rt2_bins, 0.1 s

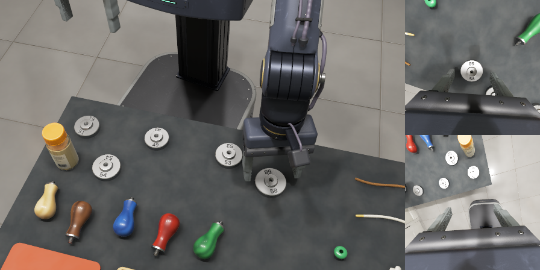R 448 50 203, 13 10 -99, -1 -99 -10, 93. L 520 438 46, 11 6 -99, 47 -88 0, 78. Camera 923 481 721, -52 -23 -82, -41 91 0

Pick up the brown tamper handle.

0 131 130 127 145 110 124 115 135 118 139 128 127 124 150
